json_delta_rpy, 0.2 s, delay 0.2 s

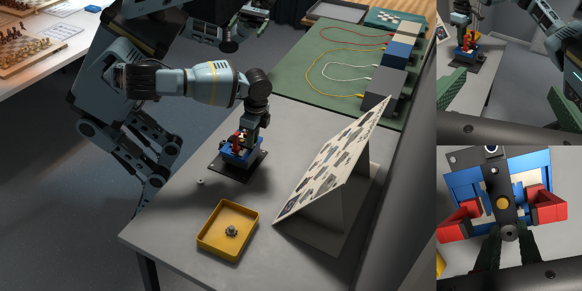R 555 -393 106, 0 0 -100, 32 95 0, 22. L 462 67 261, -27 -94 -21, -96 27 4, 110. Base. Camera 610 -1293 870, -13 74 -66, 98 18 0

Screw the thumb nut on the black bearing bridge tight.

{"right": {"position": {"x": 0.1, "y": 0.0, "z": 0.0}, "rotation": {"roll": 0.0, "pitch": 0.4, "yaw": -23.9}, "grip": 0.13}}
